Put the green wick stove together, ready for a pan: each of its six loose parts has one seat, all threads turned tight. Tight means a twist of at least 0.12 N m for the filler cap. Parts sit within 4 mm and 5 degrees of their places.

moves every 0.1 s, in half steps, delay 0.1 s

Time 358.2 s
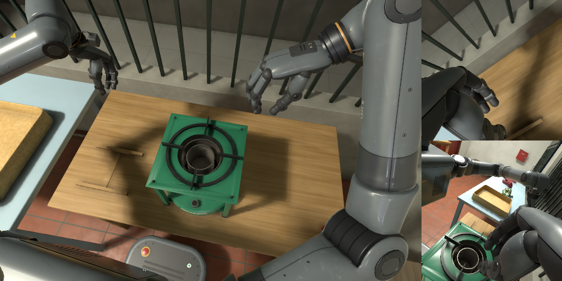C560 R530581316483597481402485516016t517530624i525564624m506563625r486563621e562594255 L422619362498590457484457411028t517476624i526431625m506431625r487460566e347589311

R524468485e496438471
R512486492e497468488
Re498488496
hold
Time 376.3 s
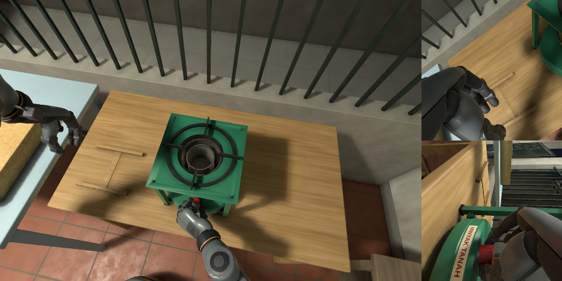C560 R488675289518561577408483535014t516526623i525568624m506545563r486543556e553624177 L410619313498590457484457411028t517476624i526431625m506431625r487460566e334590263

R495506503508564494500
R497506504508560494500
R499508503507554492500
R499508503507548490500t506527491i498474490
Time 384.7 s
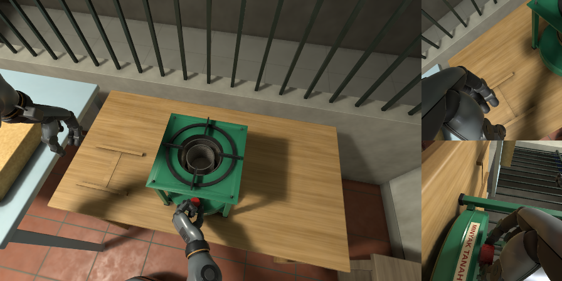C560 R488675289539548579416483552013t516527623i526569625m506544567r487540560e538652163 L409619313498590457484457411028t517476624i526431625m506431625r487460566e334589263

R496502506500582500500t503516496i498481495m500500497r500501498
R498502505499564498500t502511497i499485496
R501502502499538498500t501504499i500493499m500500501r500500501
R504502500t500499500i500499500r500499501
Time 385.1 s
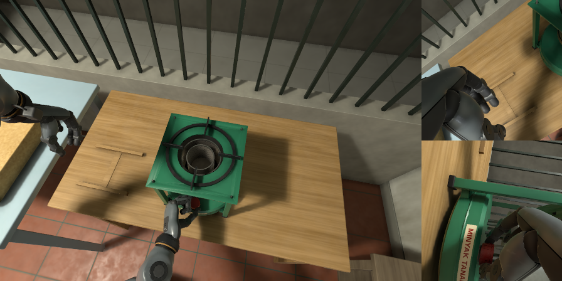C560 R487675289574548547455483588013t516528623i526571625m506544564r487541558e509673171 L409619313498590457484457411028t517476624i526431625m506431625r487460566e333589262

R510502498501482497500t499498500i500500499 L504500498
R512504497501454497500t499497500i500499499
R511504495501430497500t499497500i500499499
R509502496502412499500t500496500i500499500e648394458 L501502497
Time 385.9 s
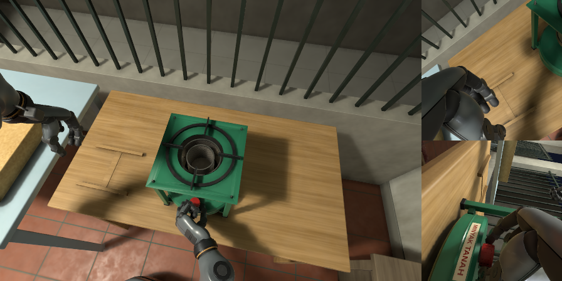C560 R488675288512547588404484521020t516522623i526574625m506544566r487540559e543645164 L410619313498590457484457411028t517476624i526431625m506431625r487460566e334589263

R520498506500412500500i500499500m500500505r500500504
R520500504498428501500t501499500i500499500r500500504
R515502500497452499500t501505500i499495500m500500506r500500506
R508500498497476499500
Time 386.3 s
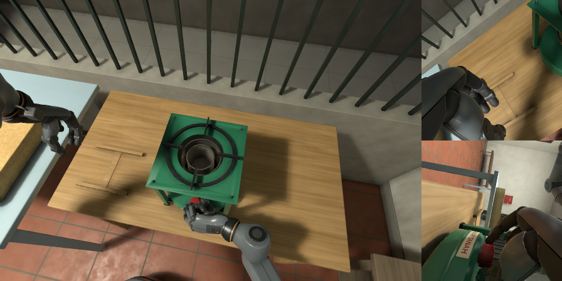C560 R489675289461546580408483465021t516521624i526573625m506544571r487540563e552626181 L410619313498590457484457411028t517476624i526431625m506431625r487460566e333589262

Ri499494500
R502500499500498500500i499496499
R502502499500512500500t501509498i499489497m500500498r500501498
R497502499500534500500t502517495i499483494m500500497r500500497
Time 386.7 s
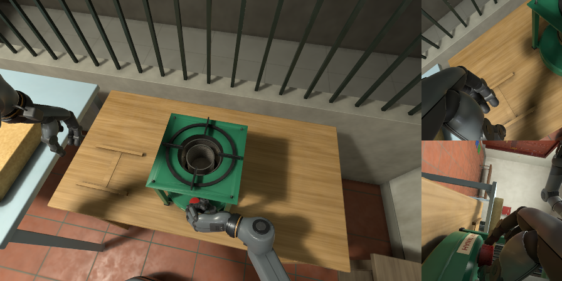C560 R490675289457547577410483460016t517524624i526570625m506544574r487540566e552625185 L409619313498590457484457411028t517476624i526431625m506431625r487460566e333589262

R492500497500558500500m500500497
R488500497500578500500i499483495m500500497r500500497
R486502498500590500500t502517495i499481494m500500497r500500497
R488502499500596500500t502520494i498480493m500500497r500500497e408658426
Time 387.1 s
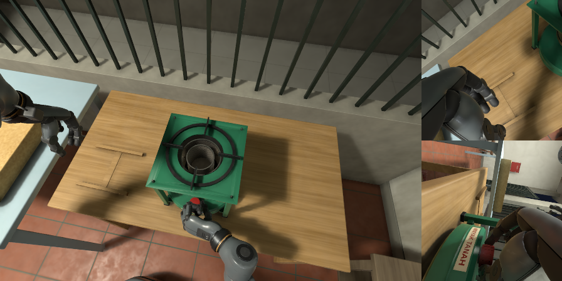C560 R488675289497547588402483506014t516525623i525568624m506544570r487540563e551630172 L410619313498590457484457411028t517476624i526431625m506431625r487460566e333589263

R492502502502598499500t503522494i498479493m500500497r500500497e370672457
R495502504502598499500t503522494i498478493m500500497e338660494
R496502506500594500500m500500497r500501497
R498502505500580500500t503519495m500500497
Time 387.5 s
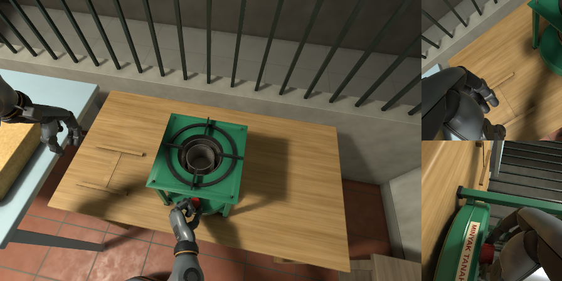C560 R487675289555547569429483568013t516528623i526570625m506544567r487540559e525664163 L409619313498590457484457411028t517476624i526431625m506431625r487460566e333590262

R498502505499560498500t502515496i498478493
R503502503499532498500t502512497i498480494m500501498r500501499 L506502499
R506502499t502510497i499482495
Rt502509498i499484496r500501499
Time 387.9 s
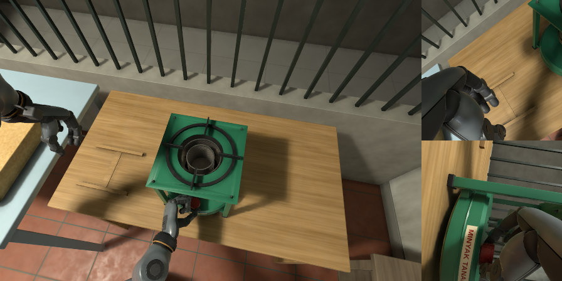C560 R487675289575548545457483589013t517528623i526571625m506544564r487542557e502676170 L409620313498590456484457411028t517476624i526431625m506431625r487460566e333590263

Rt501508498r500501499
Rt500505499i499488497
R504502498499502498500t500501500i500496500r500500501
R504502498499498498500t500499500i500499500r500499501
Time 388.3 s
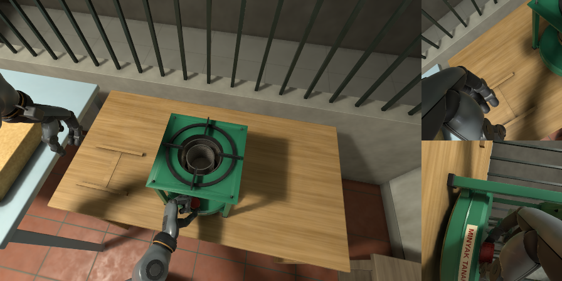C560 R487675288576548545457483589014t517529623i526573625m506545563r486543556e502676170 L409619313498590457484457411028t517476624i526431625m506431625r487460566e334590263

R504502498502474499500t500498500i500500499 L499500498
R507502497502448499500t500497500i500500499
R509502496501426497500t500497500i500501500e637428454
R509502496501410497500t500497500e665390465
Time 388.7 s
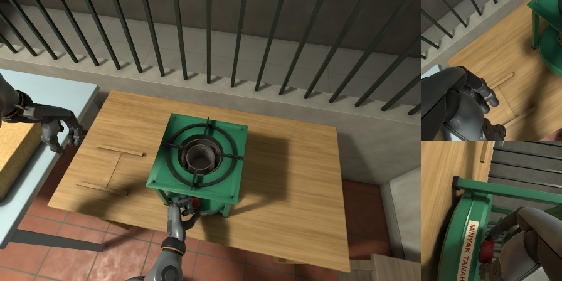C560 R488675288563547562437483576017t517526623i526576625m506545563r487542557e510673166 L410619313498590457483457411028t517476624i526431625m506431625r487460566e334590263

R505500497500404500500e664358492
R504500498501404502500
R509500500500406500500t500497500i500498499m500499504r500499503 L498502501
R515500504500408500500m500499505r500499504e576346592
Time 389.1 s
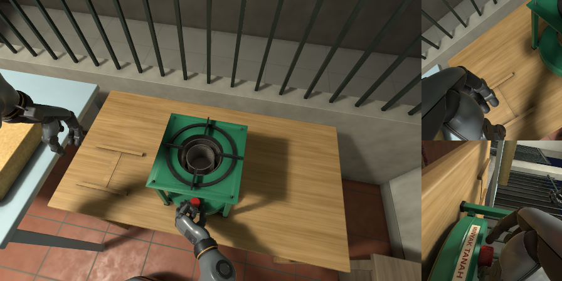C560 R487675288509546588403484519022t517522623i526576626m506545563r487542557e542646164 L410619313497590457484457411028t517476624i526431625m506431625r487460566e334589263

R521500508498418501500i500498500e536398596
R518502505497430499500t500501500e511444585
R513500500497450499500t500498501i500495500m500500507r500499506
R508500498498474501500t500498501i500494500 L502502499
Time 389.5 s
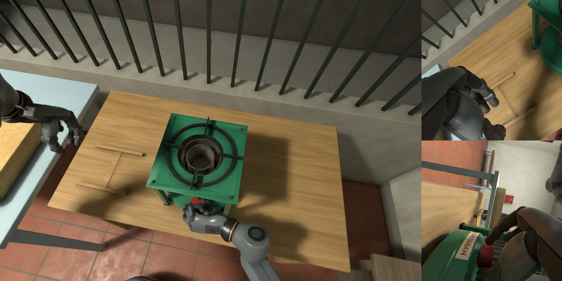C560 R489675289462546580408484465022t517521623i526574625m506544568r487541561e552623182 L409619313498590457484457411028t517476624i526431625m506431625r487460566e333589262

Ri500496500
Rt500509499i499493498m500500501r500501501
R500500500500512500500t500503500i500498500m500500501
R497500499500536500500t500505500i500499500
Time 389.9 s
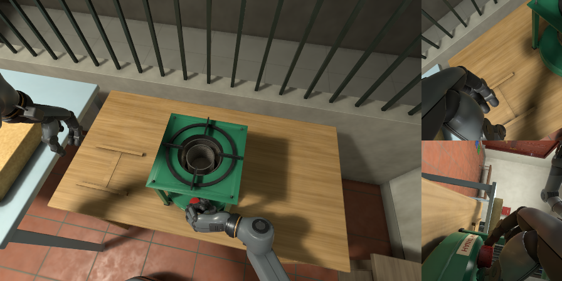C560 R489675289457547577410483460017t517522623i525568625m506544574r487540566e552622186 L410619313498590457484457411028t517476624i526431625m506431625r487460566e334590263

R492500497500558500500t500507499i499492498m500500499
R487502495500576500500t501518496i498481494m500500497r500500497
R485504496500586500500t502523493i498476491
R488504497500596500500t503521494i498481493m500500497r500500497e408664421
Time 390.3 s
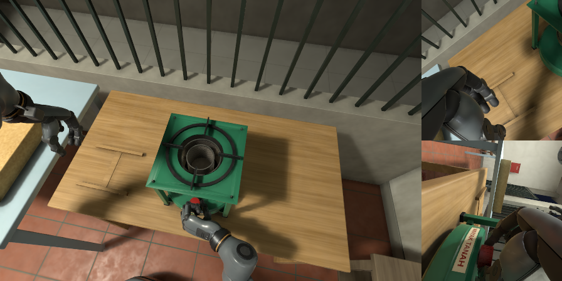C560 R488675289496547588401483504015t516523624i525566624m506544573r487541565e551629173 L410619313498590457484457411028t517476624i526431625m506431625r487460566e334590263

R491502500500602500500i499483494m500500497r500500497e374670457
R494502501501602502500t505518496i499484495m500500497
R494502501500594500500t504515496m500500497r500500497
R492502502500578500500t503512497m500500497r500500497
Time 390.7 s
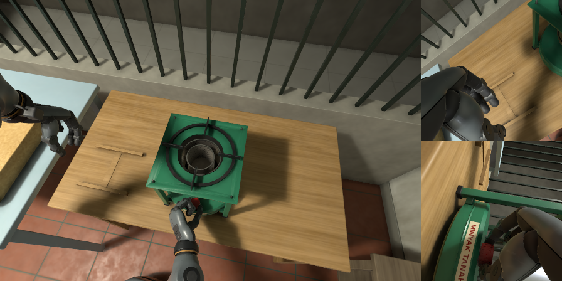C560 R487675289555548569429483568013t516527623i526569625m506544569r487541561e527663164 L409619313498590457484457411028t517476624i526431625m506431625r487460566e334590263

R495502503500560500500t501507499i499486497r500500499
R497502499499534498500t500502500i500495499m500500501r500500501 L504500498
R500502496499508498500t500499500i500499500m500500502r500500502
R505502496501476497500t500498500i500500499
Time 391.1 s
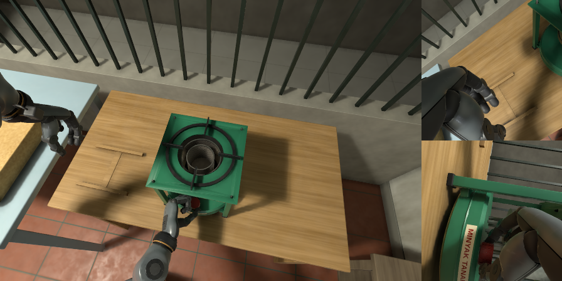C560 R487675289576548545458484589014t517527623i526572626m506544568r487541560e504675171 L409619314498590456484457411028t517476624i526431625m506431625r487460566e334590263

R506504495502448499500t500496500i500499499e593462459
R508504494502426499500t500496500i500499499e635428453 L501500497
R506502495499410498500t500496500i500499500e650392463
R506500495500402500500e651358487
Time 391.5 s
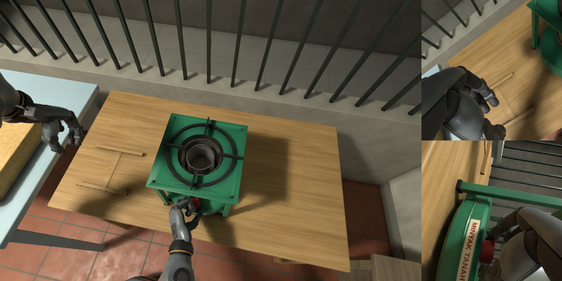C560 R488675288552547571426484565019t517524623i526575625m506544569r487541561e521667164 L410619313498590457484457411028t517476624i526431625m506431625r487460566e334590263

R505500497503400501500
R510500502501402502500t500498500i500499499m500500502r500500502 L498504501
R516500506500406500500i500499500m500500504r500500504e568358594
R520498506500418500500i500499500
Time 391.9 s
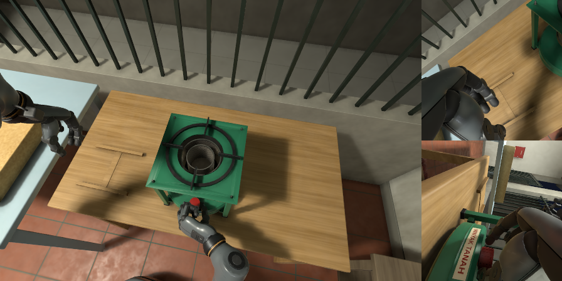C560 R488675288493546588401484500022t517520623i526574625m506544570r487541562e548636168 L410619313497590457484457411028t517476624i526431625m506431625r487460566e334590263

R514502502497432499500t500499501m500500504r500500504
R511502499497454499500i499494500
R504502500498478501500
Rt500502500i500498500
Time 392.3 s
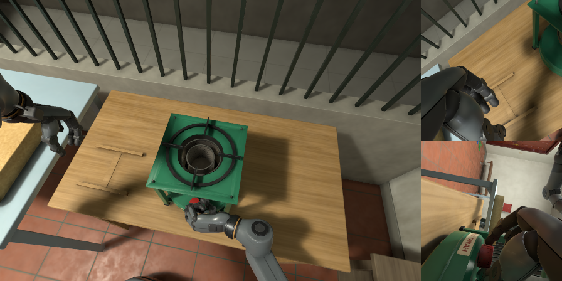C560 R489675289457547578410483460021t517519624i526571625m506544575r487541567e552624184 L409619313498590457484457411028t517476624i526431625m506431625r487460566e333589262

Rt501511498i499492498m500500499r500500499
R499502498499516498500t502521495i499483494m500500497r500500497
R497502497500540500500t502526493i498476491
R489500496501564502500t502523493m500500497r500500497
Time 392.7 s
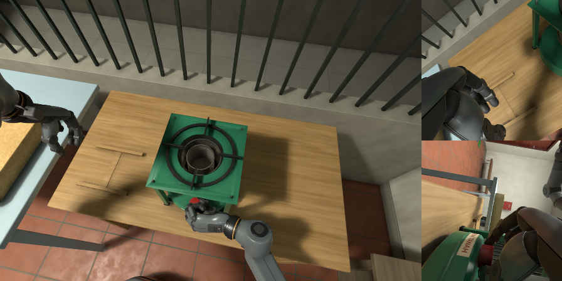C560 R489675289463547580407483468015t516524623i525568624m506544573r487541565e552624184 L409619313498590457484457411028t517476624i526431625m506431625r487460566e333589262

R486500498500580500500t503524493i498476491m500500497r500500497
R484502499499590498500t503523493i498477492m500500497r500500497
R487502500499596498500t504522494i498479493m500500497r500500497e400664432
R492502502500598500500t504520495i498483495m500500497r500500497e368666467
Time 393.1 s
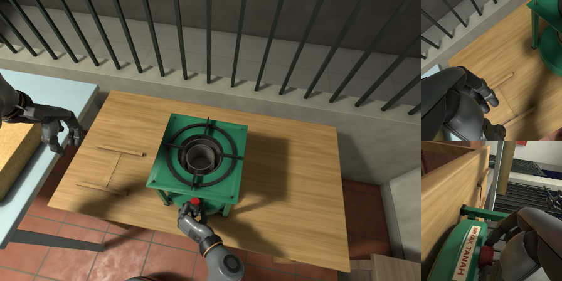C560 R487676288515548586405484526014t515524623i525566624m506544569r487541561e546639166 L410619313497590457484457411028t517476624i526431625m506431625r487460566e333589263

R495502504503598501500t504516496i499485495m500500497e342650503
R495502504502592499500t503512497i499487496m500500497r500501497
R495502504499576498500t502508498i499488496m500500497
R497502503500554500500t501504499i499491498m500500499r500500499
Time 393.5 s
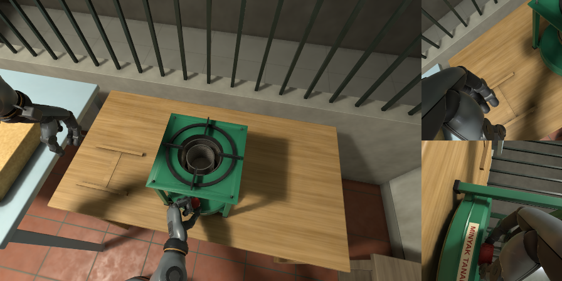C560 R487675289566547558442483580013t517527623i526571625m506544566r487541558e515670166 L409619313498590457484457411028t517476624i526431625m506431625r487460566e333590262

R500502500500528500500t499500500i500497500m500500501r500499501 L505502497
R503502497499502498500t499499500i500499500m500500502r500499502 L505500497
R506504495501472497500t500497500i500499500
R509504496502448499500i500499499
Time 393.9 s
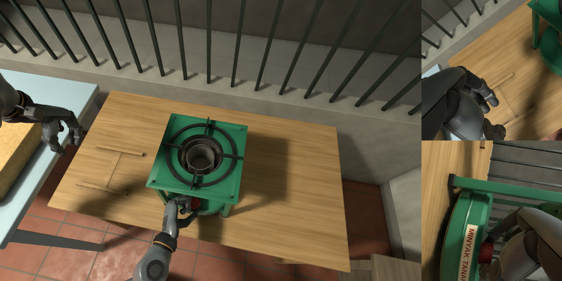C560 R487675288574547548454484587015t516527623i526574626m506544566r487541559e503676171 L410619313498590457484457411028t517476624i526431625m506431625r487460566e334590263

R509502496502428499500t500496500i500499499 L499502498
R506502495499414498500t500496500i500499499
R506502495499406498500
R508500498500404500500
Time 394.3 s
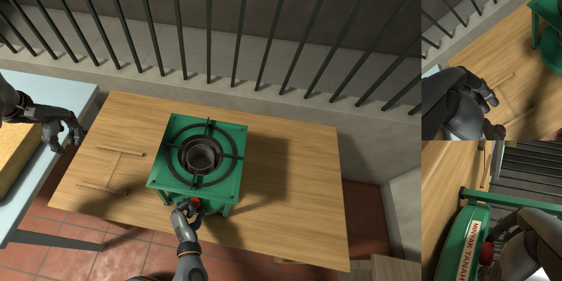C560 R488675288539547579416484551020t517522623i526574625m506544566r487541559e527662162 L410619313498590457484457411028t517476624i526431625m506431625r487460566e334590263

R512500501501406502500t500498500i500499500m500500503r500500502
R515500504501412502500m500500505r500500505 L498502501
R518498505500426500500t500499501m500500505
R517498503497442499500t500499501i500498500m500500506r500500505
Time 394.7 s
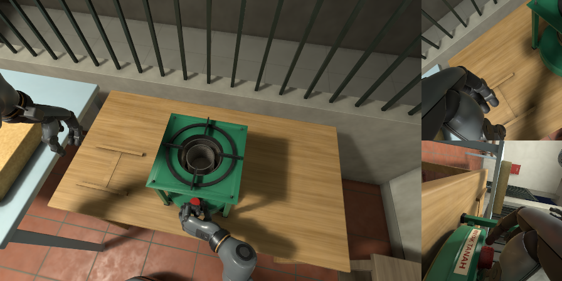C560 R488676289483546587402484489023t517519623i526573625m506544570r487540562e551630172 L410619313498590457484457411028t517476624i526431625m506431625r487460566e334590263

R511500499497466499500i499496500 L500502500
R508502498498486501500
Ri500496500r500500501
R500500500500502500500t501504500i500498500
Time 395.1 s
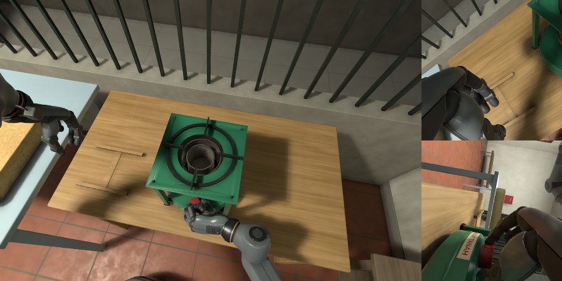C560 R489676289465547581406483469022t516518624i526570625m506544575r487540566e553623182 L409619313498590457484457411028t517476624i526431625m506431625r487460566e334590263

R497500499500518500500t501514498i499489498m500500498r500500499
R495502498500534500500t502523494i498480493m500500497r500500497
R495502498500550500500t503528491i498474489m500500497
R490500498500562500500t502520494i498480493m500500497r500500497
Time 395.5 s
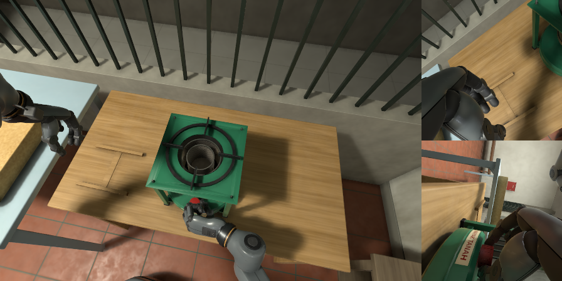C560 R489676289479547586402483486014t516525623i525567624m506544573r487540565e552625178 L409619313498590457484457411028t517476624i526431625m506431625r487460566e334590263

R488502497500572500500t503523493i498477492m500500497r500500497
R488502499500580500500t504524493m500500497e399660430
R493500499500586500500t504523493i498480493m500500497r500500497e361668452
R496502500500586500500t504519495i498483494m500500497
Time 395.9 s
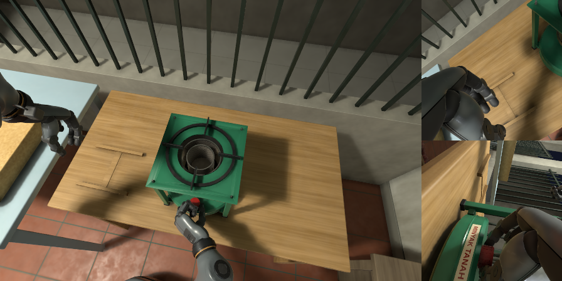C560 R487676289527548584409483538014t515525623i525567624m506544569r487540561e541648163 L410619313498590457484457411028t517476624i526431625m506431625r487460566e334590263

R496502502502580499500t504515496i499484495m500500497r500501497
R496502502499572498500t504512497i499485496m500500497e351578525
R496502502499560498500t504511498m500500497r500501498
R501502502499548498500m500501498r500501498 L505502497
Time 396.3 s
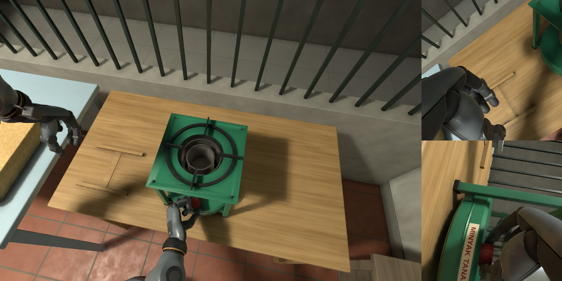C560 R486675289566548557443483580013t516527623i526569625m506544565r487541558e507674163 L409619313498590457484457411028t517476624i526431625m506431625r487460566e333590263

R505502502502530499500t503511497i499482495
Rm500501499r500501499
Rt502509497
R511502499499502498500t502509498
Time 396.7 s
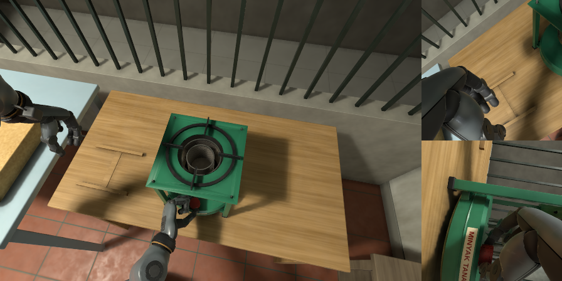C560 R486675288575548546457483589012t517528623i526569625m506545564r486543556e495677168 L409619313498590457484457411028t517476624i526431625m506431625r487460566e333590263

hold
Rt502510498i498481495
Rt502508498i499485496
R511502499t501503499i500494499 L504500498
R508502498t500499500i500501500 L502500499
R508502498501490497500t500498500
